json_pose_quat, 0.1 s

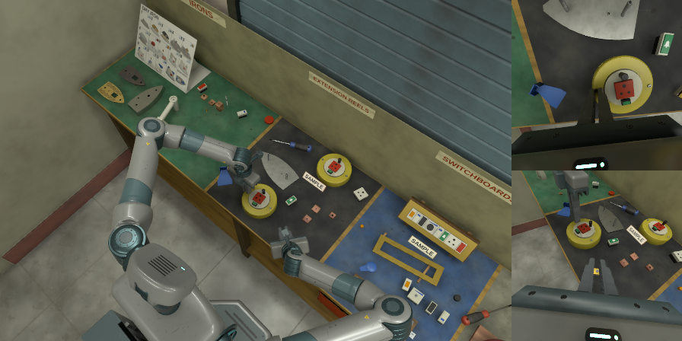R 517 28 133, 40 58 -71, 82 -57 -1, 12. L 565 285 55, 0 -1 -100, 9 -100 1, 7. Camera 105 -362 1657, 30 38 -88, 71 -70 -6
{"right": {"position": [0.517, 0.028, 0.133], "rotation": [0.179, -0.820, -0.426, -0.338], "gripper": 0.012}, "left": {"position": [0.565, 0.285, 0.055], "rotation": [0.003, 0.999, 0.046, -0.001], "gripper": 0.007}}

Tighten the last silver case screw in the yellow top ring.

{"right": {"position": [0.516, 0.028, 0.133], "rotation": [0.180, -0.820, -0.426, -0.339]}, "left": {"position": [0.565, 0.287, 0.054], "rotation": [0.003, 0.989, -0.146, -0.002], "gripper": 0.000}}
